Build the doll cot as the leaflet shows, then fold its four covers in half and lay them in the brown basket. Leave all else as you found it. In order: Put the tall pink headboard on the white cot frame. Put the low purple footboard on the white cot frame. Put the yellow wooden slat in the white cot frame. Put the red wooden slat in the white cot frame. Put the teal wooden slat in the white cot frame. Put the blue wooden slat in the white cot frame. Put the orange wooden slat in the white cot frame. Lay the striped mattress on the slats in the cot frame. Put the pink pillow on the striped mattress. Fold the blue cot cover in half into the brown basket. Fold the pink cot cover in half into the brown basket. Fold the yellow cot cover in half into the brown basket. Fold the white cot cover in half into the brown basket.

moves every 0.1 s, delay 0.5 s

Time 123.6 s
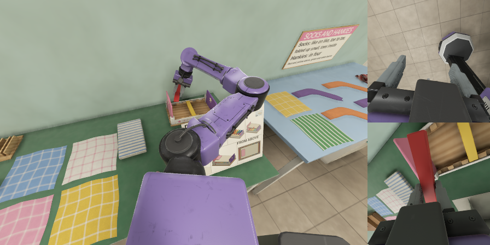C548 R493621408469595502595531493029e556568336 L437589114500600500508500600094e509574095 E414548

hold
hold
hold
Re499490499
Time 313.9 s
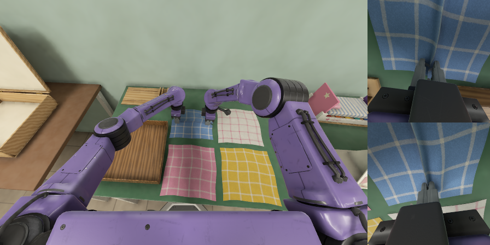C555 R538672364500600501511499599003e558560305 L493672369499600500488500401015e445598303 E500555

hold
L500504500500500500500
hold
hold
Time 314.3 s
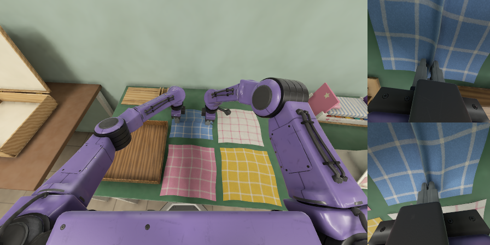C555 R538672364500600501511499599003e558560305 L493672369499600500489500401013e445598303 E500555

hold
hold
R500503500499500500505 L500504501499500500497
hold
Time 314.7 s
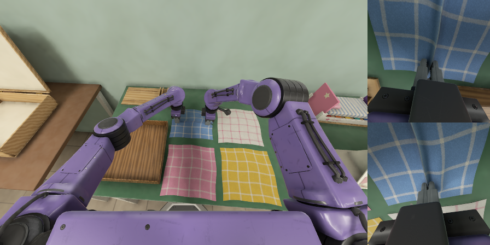C555 R538672364500600501511499599003e558560305 L493672369500600500488500401011e445598303 E500555

L500504501500500500497
hold
L500504501500500499497
hold
hold
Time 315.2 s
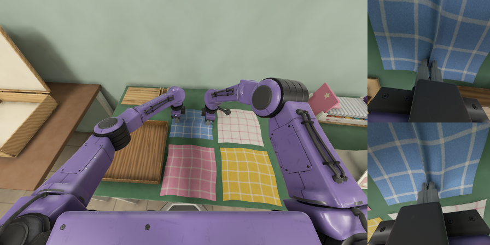C555 R538672364500600500511500599002e558560305 L493672369499600500488500401008e445598303 E500555

L500504501500500500505
hold
hold
R501499500 L500499502
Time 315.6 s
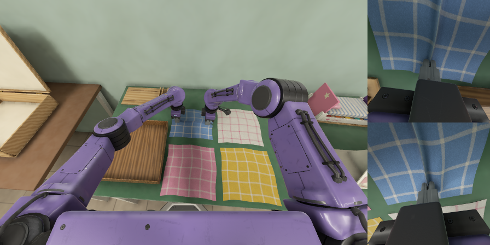C555 R538672364500600500511500599002e558560305 L493672369500600500488500401002e445598303 E500555

R501494500 L500494501
R500487500 L500486501e494498501
R500479500 L500479500
R500472499 L499472500
R500467500 L499467500
